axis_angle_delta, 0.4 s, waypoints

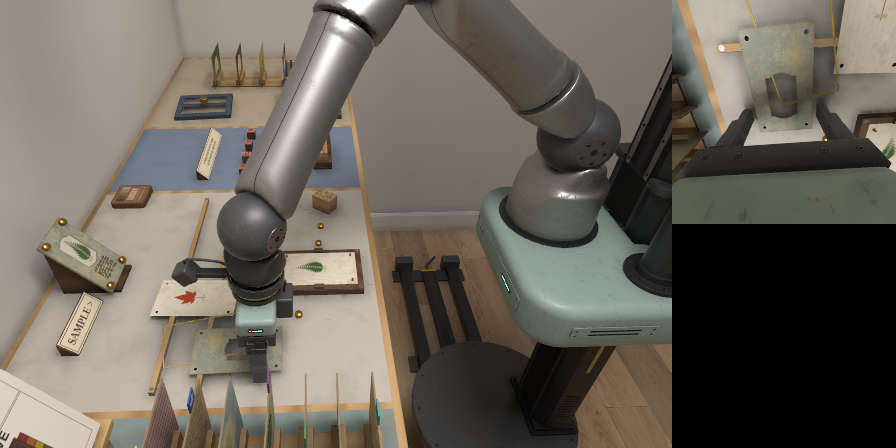R 529 220 16, 4 -3 -100, 4 -100 3, 86. Base. Camera 445 642 574, -4 -78 -63, -100 4 1

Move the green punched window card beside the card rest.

position: 0.0 0.0 0.0; gripper: 7.1
base: 0.0 0.0 0.0
